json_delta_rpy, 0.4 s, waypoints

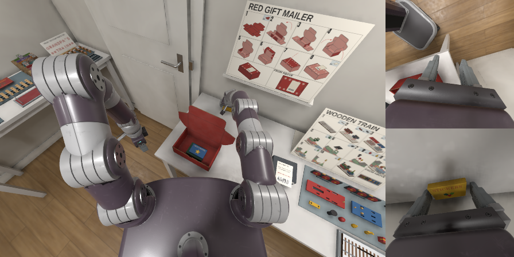R 700 -256 18, 40 -18 -90, 41 91 0, 93. L 340 252 147, 0 0 -100, 87 50 0, 50. Base. Head 0 57. Camera 13 0 810, 54 0 -84, 0 -100 0

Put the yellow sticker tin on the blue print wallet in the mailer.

{"right": {"position": {"x": 3.9, "y": -2.0, "z": -1.2}, "rotation": {"roll": -0.5, "pitch": -0.4, "yaw": 0.0}, "grip": 0.81}, "left": {"position": {"x": -0.1, "y": 0.1, "z": 0.0}, "rotation": {"roll": 0.1, "pitch": 0.0, "yaw": 0.0}}, "base": {"forward": 0.0, "left": 0.1, "turn_left": 0.0}}
